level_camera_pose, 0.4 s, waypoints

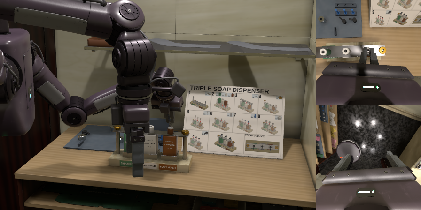R -45 354 837, 0 100 0, 16 0 -99, 110. L 51 524 1626, 15 87 47, 95 0 -30, 8. Base. Camera 721, 0 28 96, 100 -1 0
R489588459500600500516500401110 L513631657515587547595500470008 B500500500

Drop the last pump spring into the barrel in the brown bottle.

L513635658515587547595500470008
